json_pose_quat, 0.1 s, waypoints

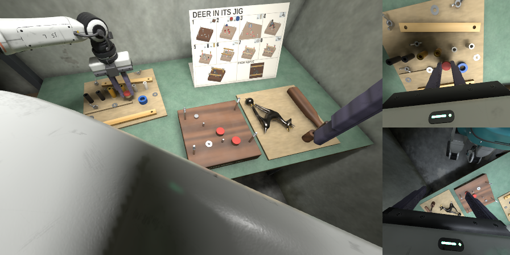R 323 -185 320, 0 0 -100, 0 100 0, 128. L 431 473 55, 0 0 -100, 66 -75 0, 29. Base. Head 25 59. Camera 131 29 535, 46 22 -86, 42 -91 0
{"right": {"position": [0.323, -0.185, 0.320], "rotation": [0.000, 0.000, -1.000, 0.000], "gripper": 0.128}, "left": {"position": [0.431, 0.473, 0.055], "rotation": [0.002, 0.935, 0.356, 0.001], "gripper": 0.029}, "base": [0.000, 0.000, 0.000], "head": [0.436, 1.034]}

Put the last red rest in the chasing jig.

{"right": {"position": [0.324, -0.185, 0.320]}, "left": {"position": [0.427, 0.451, 0.092], "rotation": [0.001, 0.935, 0.355, 0.000], "gripper": 0.000}}
